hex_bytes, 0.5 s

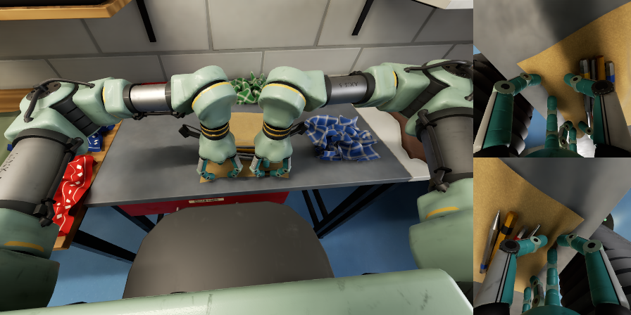R 86 414 284, 1 100 0, 1 0 -100, 18, tips 0 -17 145, 15 9 145, -14 8 145. L -45 412 282, 0 100 0, -11 0 99, 43, tips 0 30 147, 25 -15 146, -25 -14 147. Base. Head -5 51. Camera 1208, 0 78 62, 100 0 0

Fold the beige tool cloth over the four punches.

7F97F7824800800800F4480094574367471D6DC98D71B6DA80281C829800800800AB18007DE7FF7FD80C7FD80E800807800800800800800
